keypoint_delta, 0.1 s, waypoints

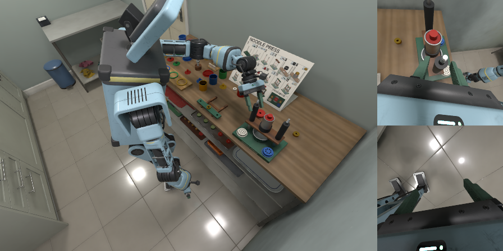R -114 1323 406, 0 100 0, 21 0 -98, 110. L 276 663 589, 22 71 -66, -95 0 -32, 50. Base. Camera 1716, -6 80 60, 100 8 0

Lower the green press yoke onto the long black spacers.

R500500500498499499502499500 L499494500502500499502500501 B500500500
